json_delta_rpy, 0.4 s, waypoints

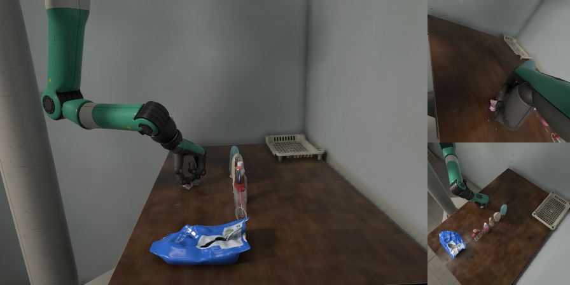R 261 -186 13, 0 0 -100, 100 -9 0, 0, tips 24 46 134, 28 63 135, 9 56 78. Camera -293 -857 385, 68 69 -27, 70 -71 -5

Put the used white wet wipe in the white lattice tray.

{"arm": {"position": {"x": 12.8, "y": -12.6, "z": -10.5}, "rotation": {"roll": -0.1, "pitch": -0.1, "yaw": -0.1}, "thumb": {"thumb_x": 1.1, "thumb_y": 5.4, "thumb_z": -2.5}, "index": {"index_x": 1.3, "index_y": -5.5, "index_z": -3.6}, "middle": {"middle_x": 0.0, "middle_y": 0.5, "middle_z": 0.4}}}
